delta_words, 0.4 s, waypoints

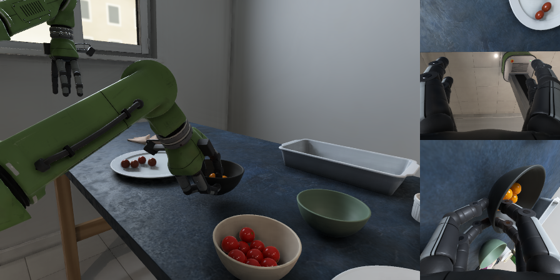R 4 224 508, 38 79 47, 25 -58 77, 0, tips 19 -7 146, 18 7 146, -18 12 146, -18 -4 145. L -437 55 796, 0 100 -3, 65 -2 -76, 126, tips 18 74 147, 18 -74 147, -18 -74 147, -18 74 147. Camera 1189, 1 24 97, 100 -3 0

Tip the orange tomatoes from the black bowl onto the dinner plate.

R left 1 up 24 tipaway 0t499522488i500469479m500470483r500527482 L right 0
